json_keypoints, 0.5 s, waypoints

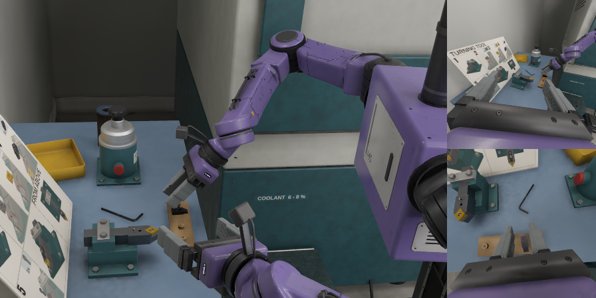R 533 -147 63, 64 13 -76, 20 -98 0, 33. L 479 255 273, 52 -83 -18, -85 -49 -18, 94. Camera 485 984 842, -5 -87 -50, -100 1 7
{"right": {"points": [456.7, -163.1, 154.3, 527.8, -121.3, 63.2, 538.6, -173.1, 63.2]}, "left": {"points": [416.5, 354.7, 295.4, 430.4, 226.5, 263.4, 527.5, 282.8, 283.4]}}

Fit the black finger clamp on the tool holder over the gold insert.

{"right": {"points": [456.4, -163.8, 146.5, 527.5, -121.9, 55.4, 538.3, -173.7, 55.5]}, "left": {"points": [416.1, 354.8, 295.2, 430.1, 226.6, 263.2, 527.2, 282.9, 283.2]}}
